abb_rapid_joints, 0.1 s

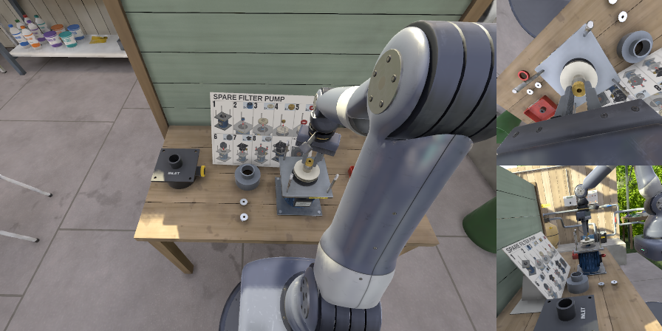R joints 3 27 99 0 54 -164, 451 -21 232, 0 0 -100, 33 94 0, 23. Torso joints 503. Base. Camera 14 156 799, 59 2 -81, 4 -100 0
MoveAbsJ [3.3,26.9,99.1,0.2,54.2,-164.1], vmax, fine, tool0;
g_MoveTo 23.1;
Set_torso [503.4];
Set_base [0.0,0.0,0.0];

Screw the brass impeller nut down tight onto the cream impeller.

MoveAbsJ [3.2,27.0,99.3,0.2,53.9,-164.1], vmax, fine, tool0;
g_MoveTo 0.0;
